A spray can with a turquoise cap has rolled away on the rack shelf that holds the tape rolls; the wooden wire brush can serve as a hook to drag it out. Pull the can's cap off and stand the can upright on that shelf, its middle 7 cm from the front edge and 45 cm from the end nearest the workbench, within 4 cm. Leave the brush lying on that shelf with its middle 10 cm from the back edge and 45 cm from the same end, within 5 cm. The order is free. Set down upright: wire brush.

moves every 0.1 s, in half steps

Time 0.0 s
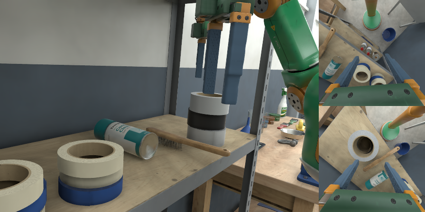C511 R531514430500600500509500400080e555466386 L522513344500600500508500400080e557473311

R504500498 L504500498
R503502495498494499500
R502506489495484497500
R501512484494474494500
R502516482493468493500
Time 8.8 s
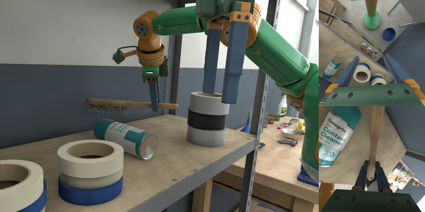C511 R500536431512588547506452588022e538482379 L522513344501600500508500400080e557474311

R460496524501462503500e490510515
R460496524501462503500e492510516
R461494522502464501500
R461494522502464501500
R461494522501464503500
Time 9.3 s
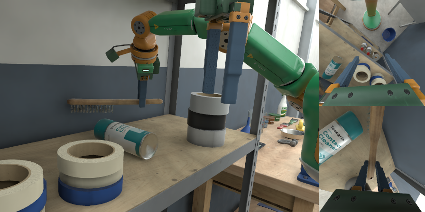C511 R489535438496588548477453585022e536484384 L522513344501600500508500400080e557473311

R461494522501462503500
R461494522501462503500
R462496521501464503500e490522537
R470496516501470503500e487524530
R478496512502478501500e494522527
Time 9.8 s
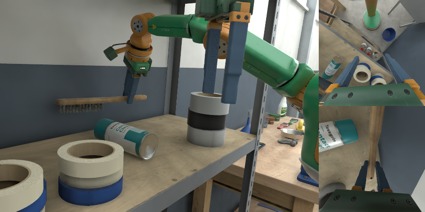C511 R478534444480588544452453574022e535487393 L522513344501600500508500400080e557474311

R489496505502488501500
hold
hold
hold
hold
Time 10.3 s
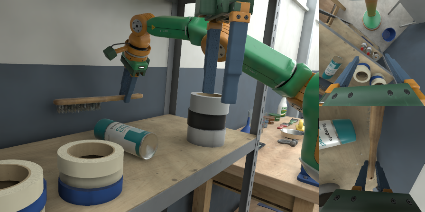C511 R476534445478587543448452571022e535488395 L522513344501600500508500400080e557473311

L505502496
R505500496499500502500
R506500494
hold
hold
hold
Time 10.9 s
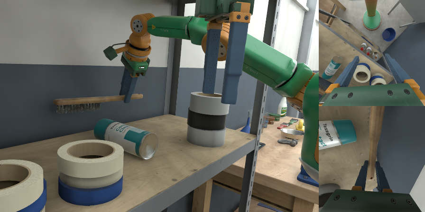C511 R476534445478588543448452571022e535488394 L522513344501600500508500400080e557473311

hold
Re494512498
Re490518493
Re488522492
Re489524495
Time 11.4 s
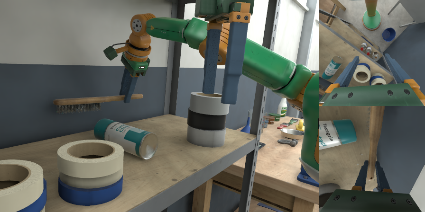C511 R476534445478587543448452571022e533490392 L522513344501600500508500400080e557473311

Re489524498
Re490524501
Re491526503
R505498496e491526506
Re493524507
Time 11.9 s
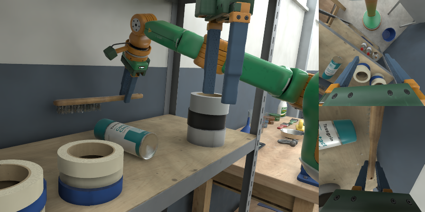C511 R476534445478587543448452571022e531496392 L522513344501600500508500400080e557473311

Re495524511
Re496524514
Re496522517
R505504496
R506516494e496526495
